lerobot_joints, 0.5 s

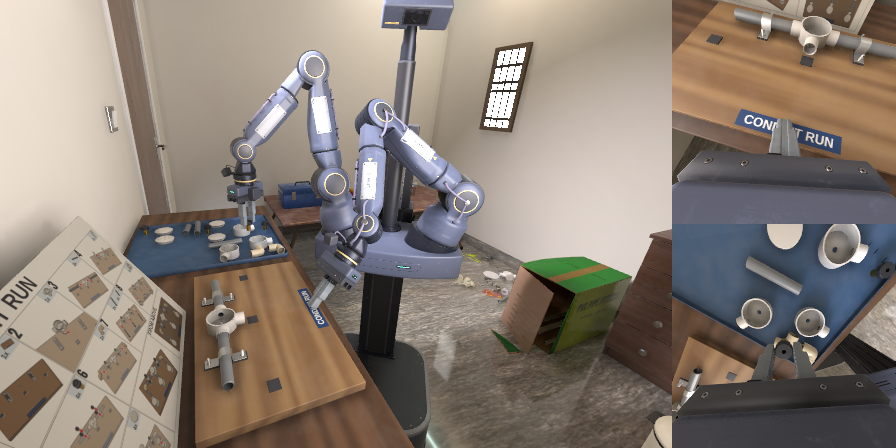R joints 59 -9 -2 128 -15 44 -127, 165 -448 123, 0 0 -100, -96 27 0, 26. L joints -81 73 -47 115 -39 -32 64, 415 -150 36, 50 -46 -73, -67 -74 1, 0. Torso joints 533. Base. Camera 1002 16 478, -91 -19 -36, -22 98 4
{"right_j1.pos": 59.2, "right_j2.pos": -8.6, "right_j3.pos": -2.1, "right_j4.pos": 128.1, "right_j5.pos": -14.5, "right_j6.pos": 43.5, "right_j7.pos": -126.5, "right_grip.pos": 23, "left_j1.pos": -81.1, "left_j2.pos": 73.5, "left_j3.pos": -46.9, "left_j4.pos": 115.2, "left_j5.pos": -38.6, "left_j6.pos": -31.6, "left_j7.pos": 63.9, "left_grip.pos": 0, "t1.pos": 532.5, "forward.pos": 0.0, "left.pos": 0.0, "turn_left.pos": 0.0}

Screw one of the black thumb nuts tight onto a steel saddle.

{"right_j1.pos": 48.2, "right_j2.pos": -0.7, "right_j3.pos": 9.4, "right_j4.pos": 122.7, "right_j5.pos": -21.3, "right_j6.pos": 47.3, "right_j7.pos": -120.9, "right_grip.pos": 0, "left_j1.pos": -79.7, "left_j2.pos": 73.9, "left_j3.pos": -45.3, "left_j4.pos": 115.0, "left_j5.pos": -40.8, "left_j6.pos": -29.9, "left_j7.pos": 64.7, "left_grip.pos": 0, "t1.pos": 531.4, "forward.pos": 0.0, "left.pos": 0.0, "turn_left.pos": 0.0}
